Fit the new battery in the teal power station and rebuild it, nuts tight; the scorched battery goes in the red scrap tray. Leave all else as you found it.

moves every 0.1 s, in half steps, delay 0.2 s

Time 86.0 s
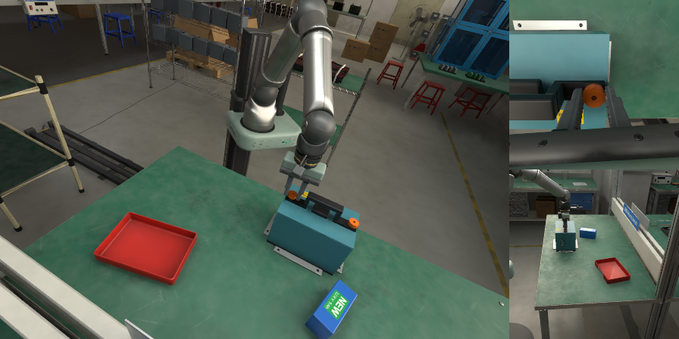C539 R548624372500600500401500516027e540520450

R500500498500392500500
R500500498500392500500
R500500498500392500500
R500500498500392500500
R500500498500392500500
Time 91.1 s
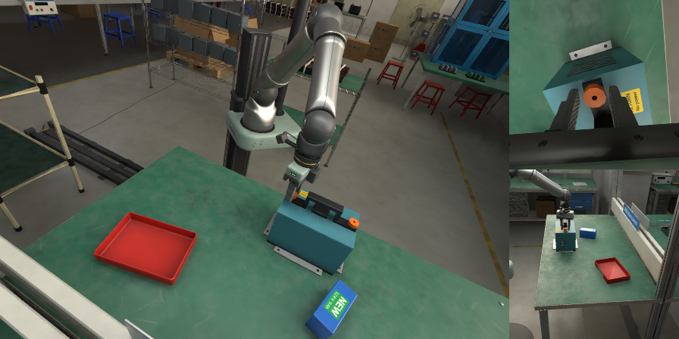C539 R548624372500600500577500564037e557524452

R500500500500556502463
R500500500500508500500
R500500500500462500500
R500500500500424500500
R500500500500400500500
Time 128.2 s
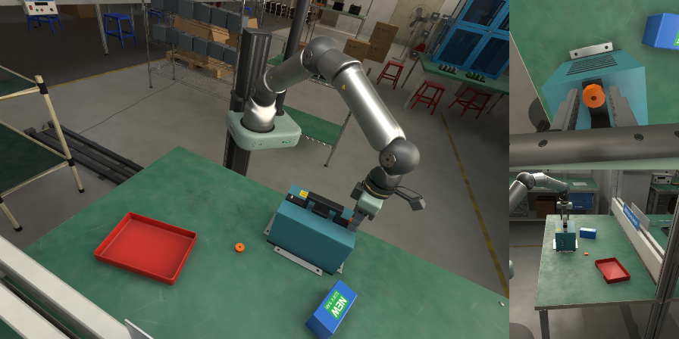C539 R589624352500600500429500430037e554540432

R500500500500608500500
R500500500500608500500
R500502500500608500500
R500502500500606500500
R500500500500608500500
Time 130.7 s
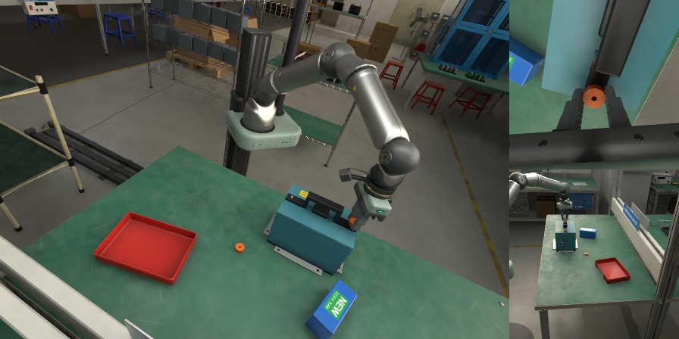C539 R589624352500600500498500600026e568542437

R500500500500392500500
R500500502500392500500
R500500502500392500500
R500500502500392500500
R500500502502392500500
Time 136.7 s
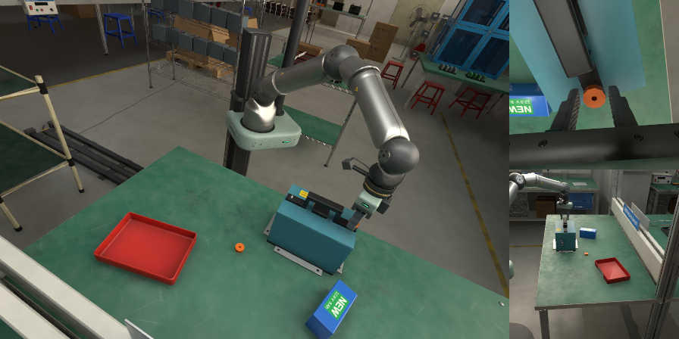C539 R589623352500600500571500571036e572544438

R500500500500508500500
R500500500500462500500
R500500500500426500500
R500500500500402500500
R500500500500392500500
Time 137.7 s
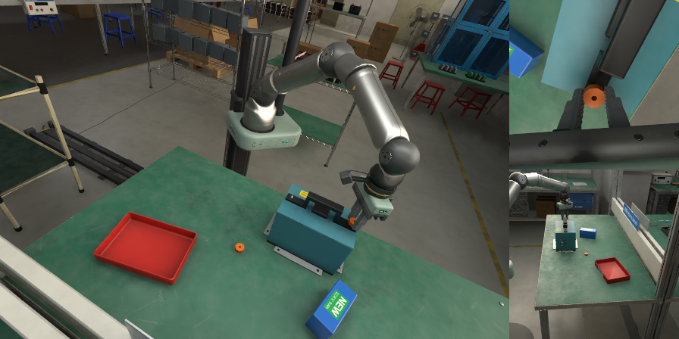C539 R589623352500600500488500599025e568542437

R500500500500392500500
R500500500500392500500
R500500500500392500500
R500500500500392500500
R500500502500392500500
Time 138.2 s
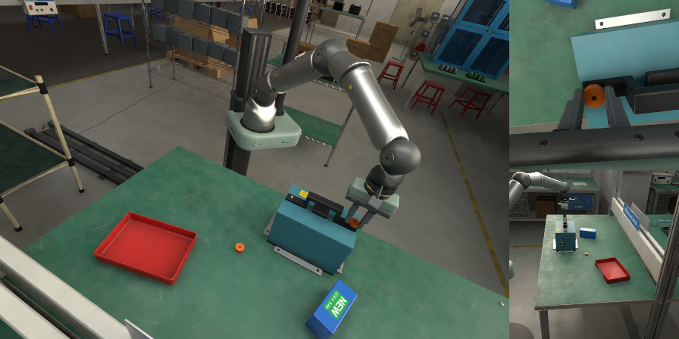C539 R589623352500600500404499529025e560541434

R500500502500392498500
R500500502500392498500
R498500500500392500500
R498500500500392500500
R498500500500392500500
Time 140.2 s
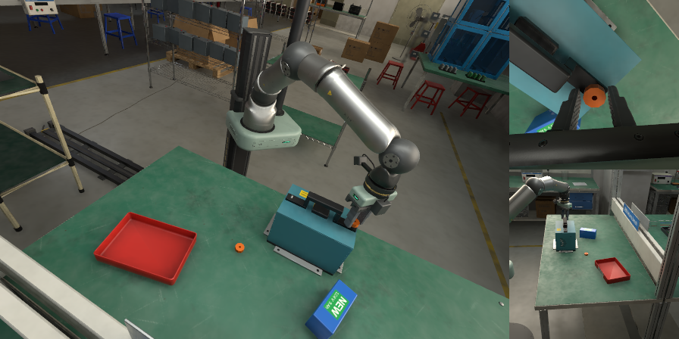C539 R589623352501600500593500538036e537544424

hold
hold
R502500500500522500500
R502500500500550500500
R500500500500578500500
R500502500500598500500
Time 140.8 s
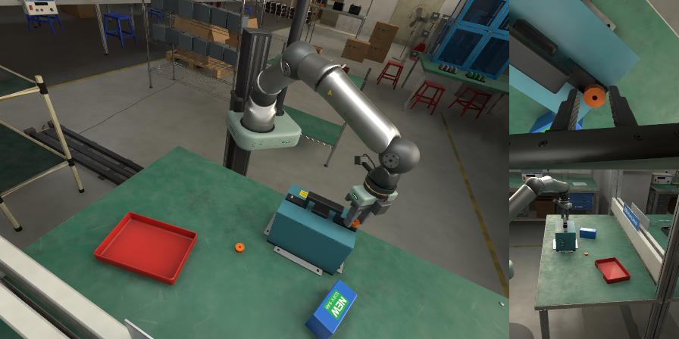C539 R589623352500600500598500521036e538544424

R500502500500606500500
R500500500500608500500
R500498500500608500500
R500500500502608500500
R500500500502608500500
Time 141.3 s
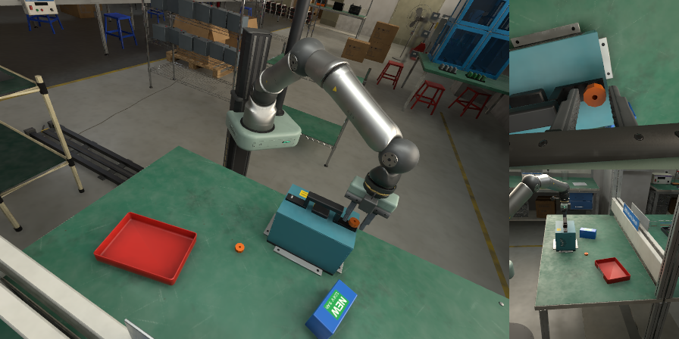C539 R589623352500600500577499437036e543542427

R500500500500608500500
R500500500500608500500
R500500500500608500500
R500500500500608502500
R500500500500608500500
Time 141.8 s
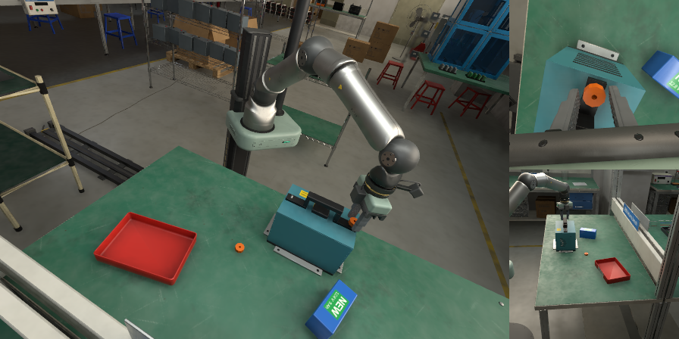C539 R589623352500600500484500401036e549540429

R500502500500608500500
R500502500502608500500
R502500500500608500500
R500500500500608500500
R500500502500608500500
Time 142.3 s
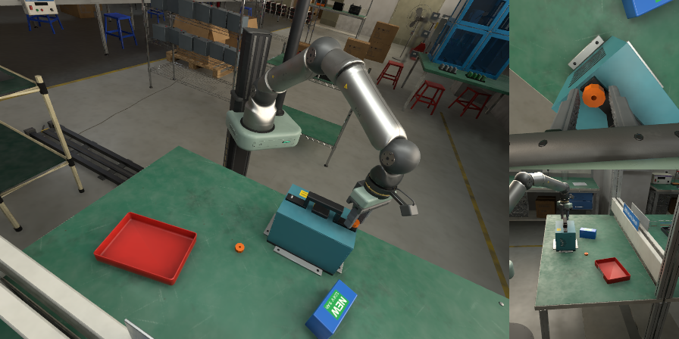C539 R589623352500600500406500465036e555540432

R500502500500608500500
R500500500500608500500
R500500500500608500500
R500500500500606500500
R500500500500606500500
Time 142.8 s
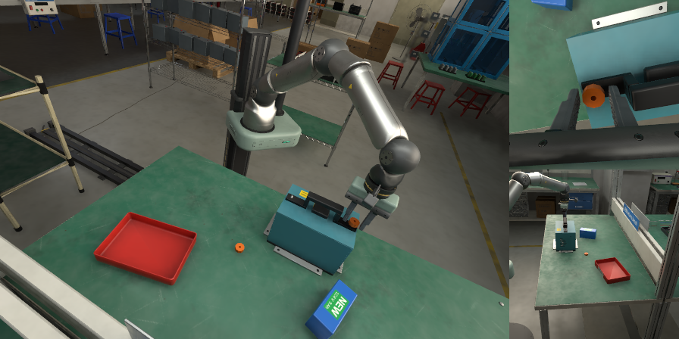C539 R589623352500600500430500571036e563541435

R500500500500608500500
R500500500500608500500
R500502500500608500500
R500502500500608500500
R500500500500608500500
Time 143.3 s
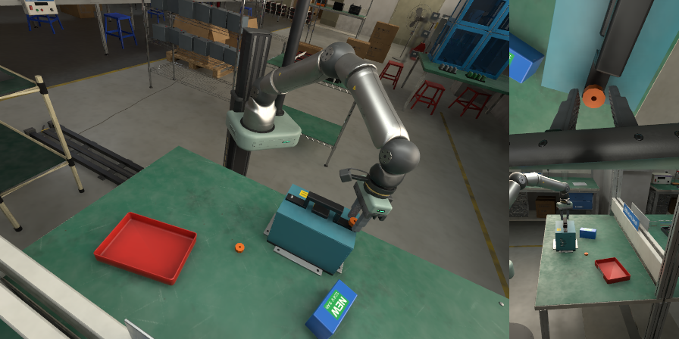C539 R589624352500600500526500597036e569543437

R500500500500604500500e529514508
R500500500500586500500
R502500500500558500464
R500500500500510500500
R498502500500462502500
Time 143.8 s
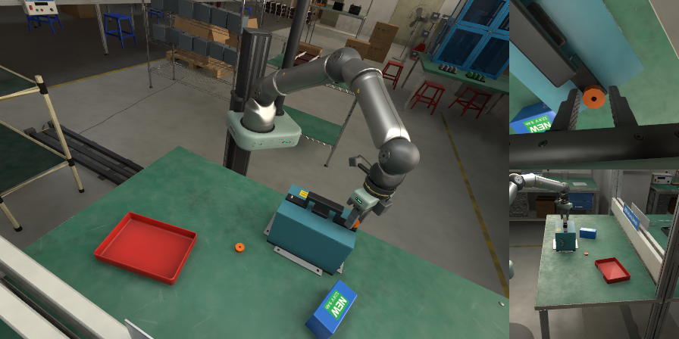C539 R589623352501600500590499544027e575545439

R500502500500426500500
R500502500500404500500
R500502500500396500500
R500502500500396500500
R500502500500394500500
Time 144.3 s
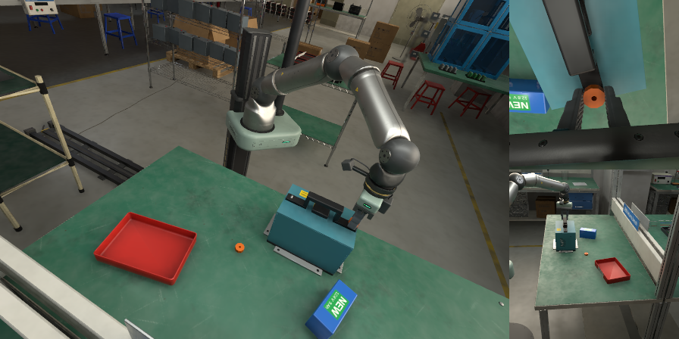C539 R589623352500600500541500591025e571543438

R500502500500394500500
R500502500500396500500
R500502500500396500500
R500502500500394500500
R500502500500394500500
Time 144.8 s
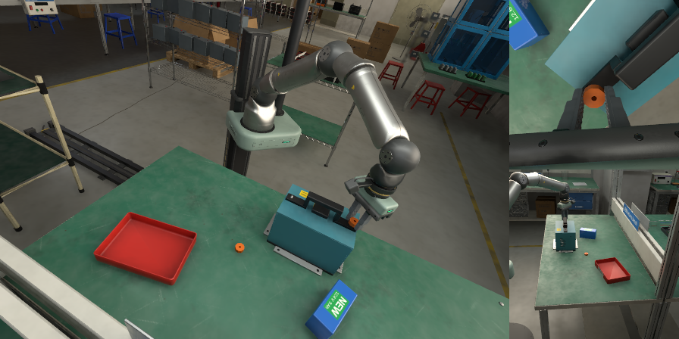C539 R589623352500600500453500588025e566542436

R500502500500396500500
R500502500500396500500
R500502500500396500500
R500502500500396500500
R498502500500394500500
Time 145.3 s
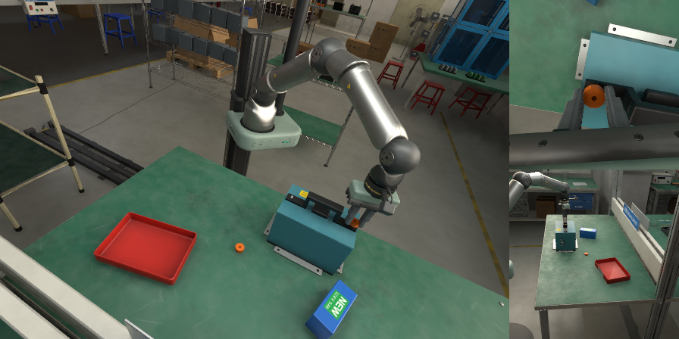C539 R589623352500600500400500507025e560540434

R498502500500394500500
R500502500500396500500
R500502500500396500500
R498502500500396500500
R498502500500400500500
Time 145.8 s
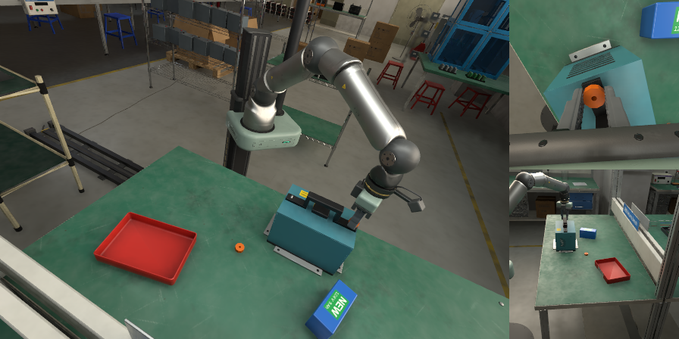C539 R589623352500600500442500419025e553540431

R498502500500418500500
R498500500500442500500
R498498500500468502500
R498496500
R498492500
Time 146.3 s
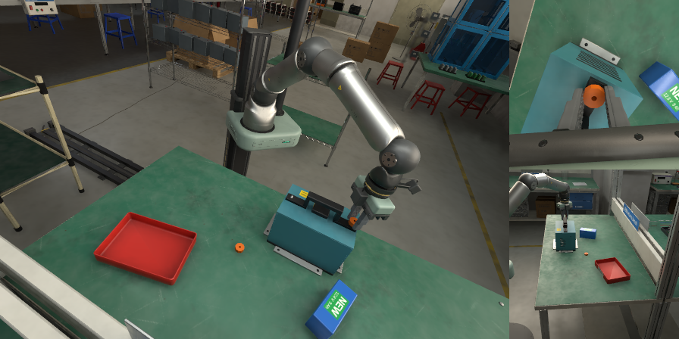C539 R589623352500600500515500401025e548541429

R498492500
hold
R500498500
hold
hold
R502480500
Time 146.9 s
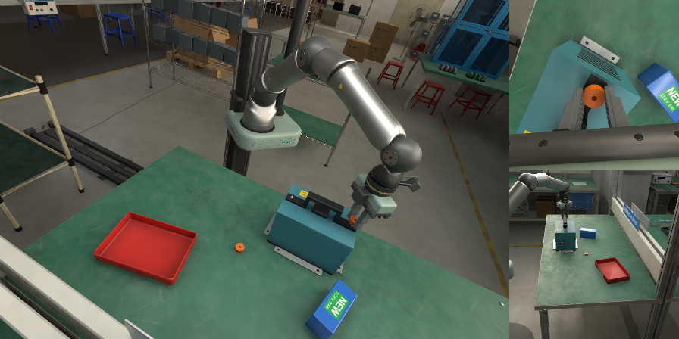C539 R589622352499600500515500401025e548540429

R504462501500502498500
R511458504500510498500
R519468506500520500500
R531490509500528502500
R539512510500534500500
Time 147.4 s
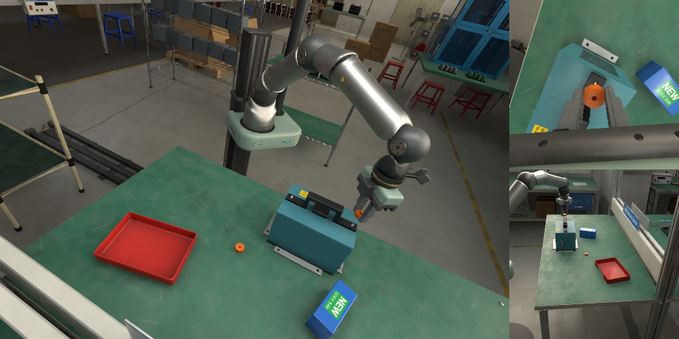C539 R591614353500600500507500400025e549539431

R539530510500538500500
R538538512500538500500
R541544511500536500500
R539544510500536500500
R541544511500536500500
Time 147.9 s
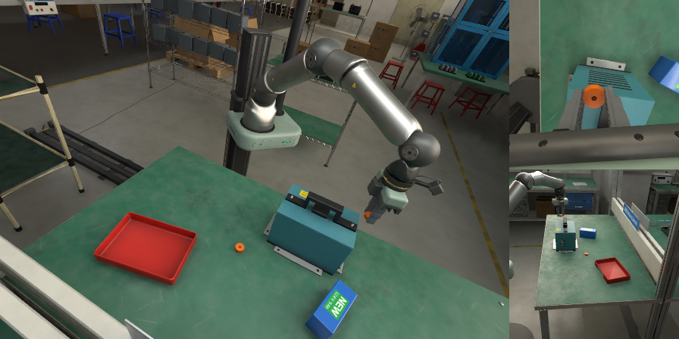C539 R602622356500600500472500404025e557542431

R540544513500538500500
R539544510498538500500
R538544512500536500500
R540544513500536500500
R539544510500536500500
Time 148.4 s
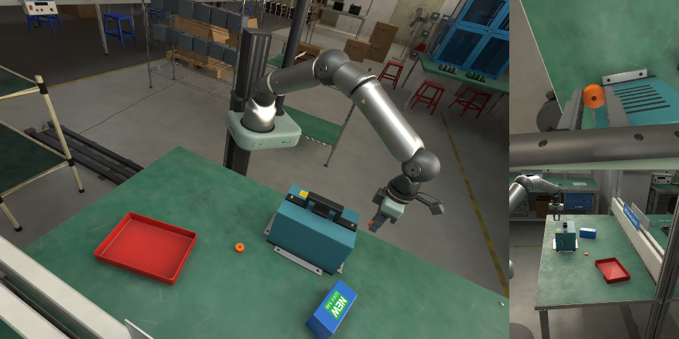C539 R612633359500600500443500418025e564546431

R539542510500536498500
R539544510500538500500
R538544512500538500500
R538544512498536500500
R537548510498534500500
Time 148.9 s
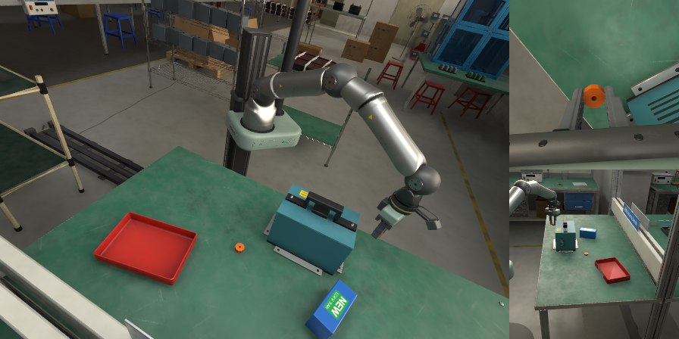C539 R623645362500600500417500444025e573554431

R533552509500530500500
R521554506500520500500
R510552502
R502538500500502498500
R500522500
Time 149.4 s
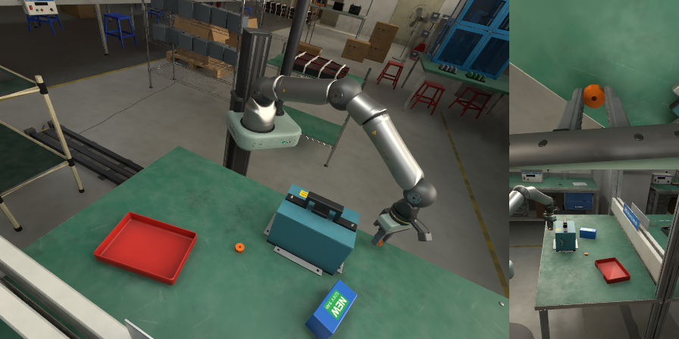C539 R631661364500600500406499467025e582566431

R500510500
R500504500500500502513
hold
hold
hold
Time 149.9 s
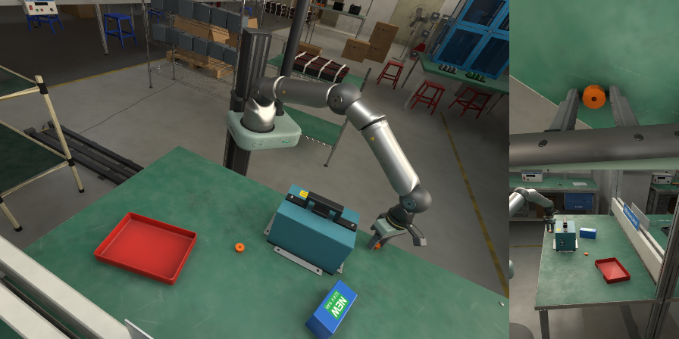C539 R631664364499600500405499468038e582568430

hold
hold
R500482500
R500460500
R498434500
R492418500500498500510
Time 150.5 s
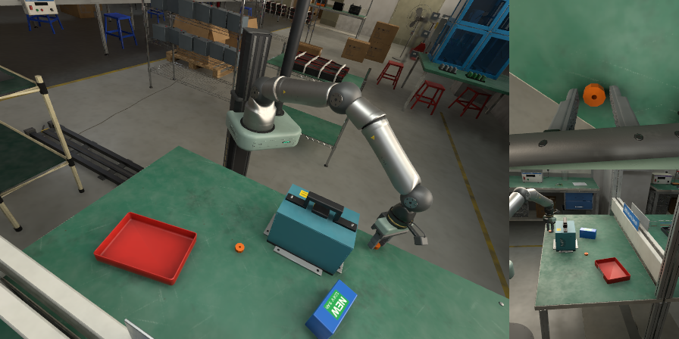C539 R631661364500600500405500468038e582567430

R480408500500492500500
R467408499500488500500
R453414498502484500500
R441420500502478500500
R431428500500476500500
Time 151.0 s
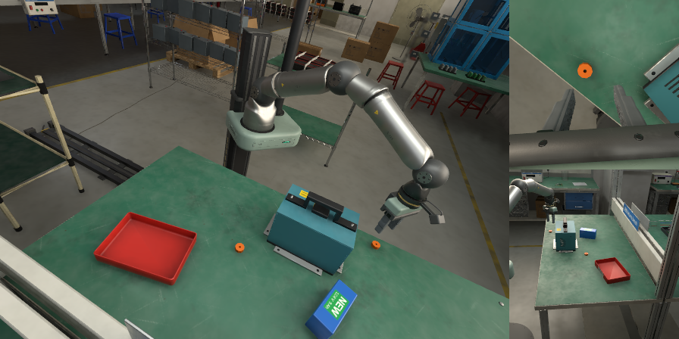C539 R626638364500600500408500461048e576553434

R425432498500474500500
R419440497500470500500
R417446497500470500500
R413450498500470500500
R411454498502468502500
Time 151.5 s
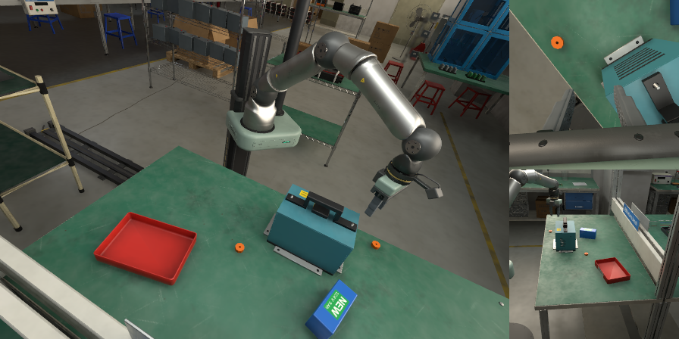C539 R605619363500600499421500439048e562537438

R409456497502466502500
R409460495500466500500
R413466498500470500500
R423472498500472500500
R443480498500480500500
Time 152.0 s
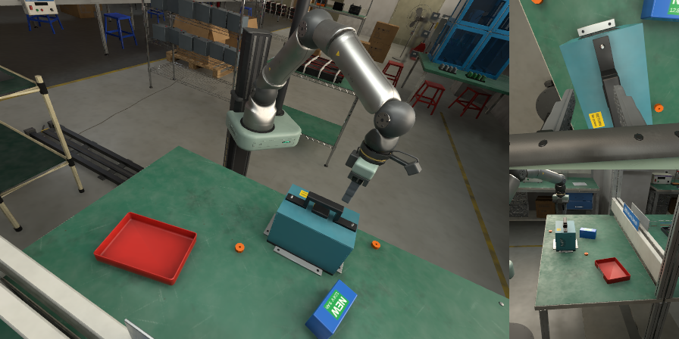C539 R577606362500600500446500416048e544525444

R465488499502488500500
R486494499
hold
hold
hold
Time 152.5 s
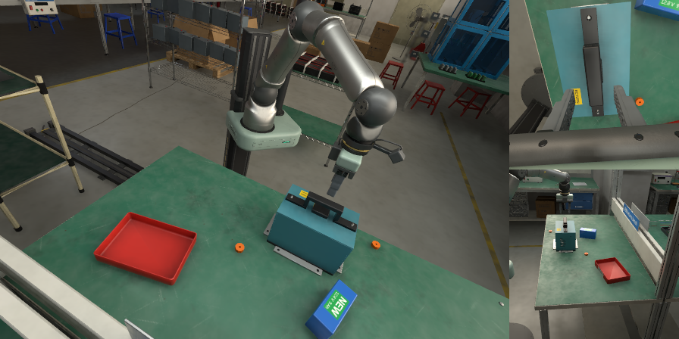C539 R568602362500600500456500410048e540523445

R500514500
R500530500
R500548500
R500558502
R500554502
R500544500
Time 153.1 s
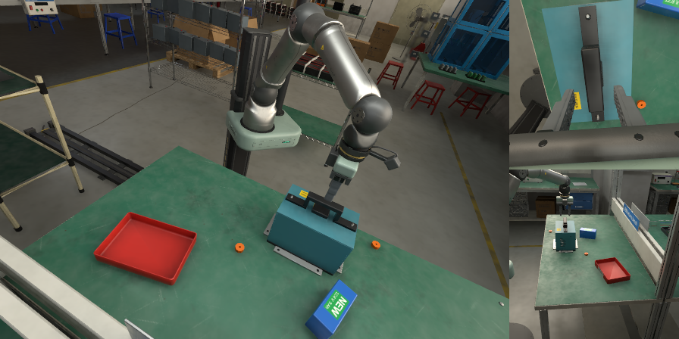C539 R568611362500600500455500410048e540525443

R502532500
R502520500
R500508500
hold
R500500500498500500460
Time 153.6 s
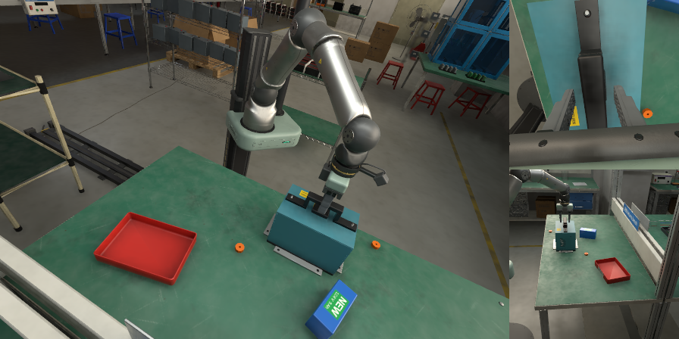C539 R568620362500600500455500410048e541527441

R500500500498498500460
R500500500500498500467
hold
R500496500
R500484500
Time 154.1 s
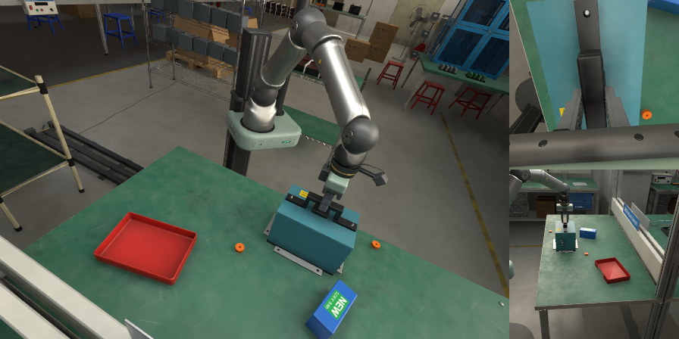C539 R568620362500600500456500410025e541526441

R500470500
R500464500
R500470500
R500484500
R500494500
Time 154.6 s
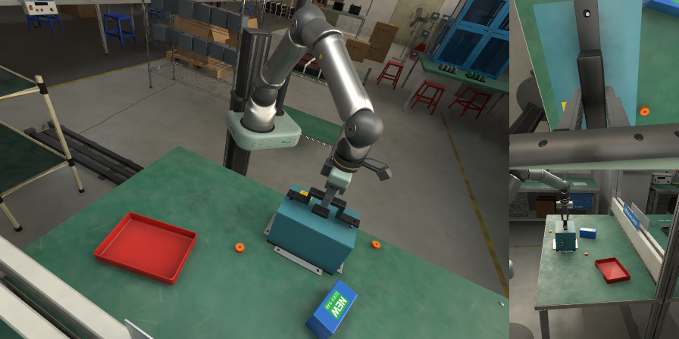C539 R568614362500600500456500410025e540525443

hold
hold
R483500505
R461500508
R434498515
